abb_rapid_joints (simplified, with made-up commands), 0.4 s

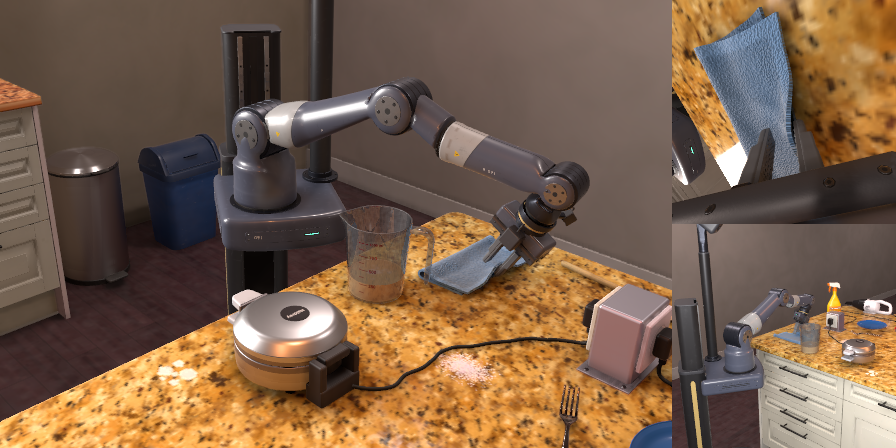R joints -41 76 22 5 111 100, 473 388 31, -43 -26 -87, 74 45 -50, 24. Torso joints 542. Camera 1598 -189 682, -88 21 -43, 22 98 2
MoveAbsJ [-41.2,76.2,22.1,5.2,111.2,100.4], v10, fine, tool0;
g_MoveTo 23.9;
Set_torso [542.5];

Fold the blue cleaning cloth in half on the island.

MoveAbsJ [-41.2,76.1,19.7,4.3,109.2,100.3], v60, fine, tool0;
